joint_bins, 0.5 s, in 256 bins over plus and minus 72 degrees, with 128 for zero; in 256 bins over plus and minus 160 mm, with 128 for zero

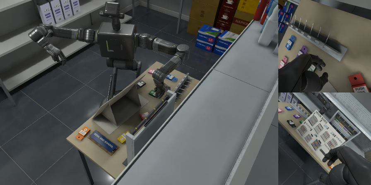R joints 138 72 -106 94 136 -85 -45, 409 -316 346, 2 8 -100, 27 96 8, 30, tips 15 37 124, 21 83 125, 0 83 126, -9 33 67, -19 34 61. L joints 106 67 -100 100 -80 99 -15, 433 359 123, 22 -43 -87, 66 -60 46, 21, tips 19 -56 117, 21 -94 125, 4 -89 126, -9 -33 67, -20 -34 60. Torso joints 234. Base. Camera 1526 402 1279, -69 -10 -71, -15 99 0

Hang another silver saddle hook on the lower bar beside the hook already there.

128 128 128 128 128 128 128 81 128 128 128 128 128 128 128 128 128 128 128 128 128 128 128 122 138 130 120 145 124 142 54 128 128 128 128 128 128 128 128 128 128 128 128 128 128 128 128 128 128 128
